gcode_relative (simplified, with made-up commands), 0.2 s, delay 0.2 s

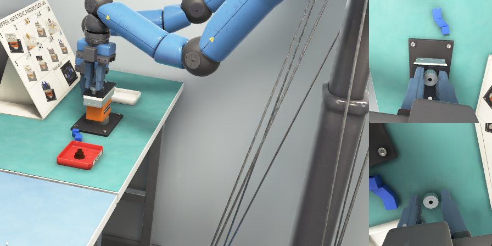R 635 -151 887, 0 0 -100, 99 -14 0, 32. L 559 54 1001, 0 0 -100, 99 -14 0, 21. Base. Camera 120 1462 1541, 11 -91 -39, -98 -17 12

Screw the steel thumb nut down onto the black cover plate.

T2 G91 G1 X-0.3 Y-0.7 Z-0.1 A0.0 B0.0 C-25.7 S0.3
